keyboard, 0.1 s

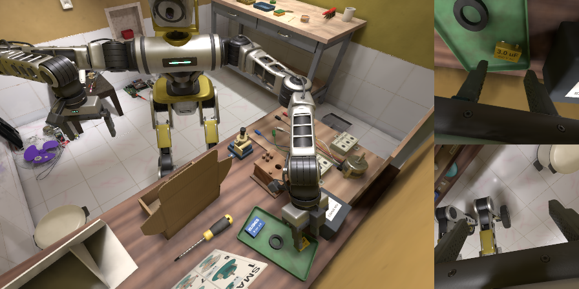R -372 493 496, 0 100 0, -99 0 -15, 110. L 242 590 227, 22 92 -34, 84 0 55, 51. Base. Camera 647, 1 73 68, 100 -2 0

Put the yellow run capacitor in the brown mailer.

-
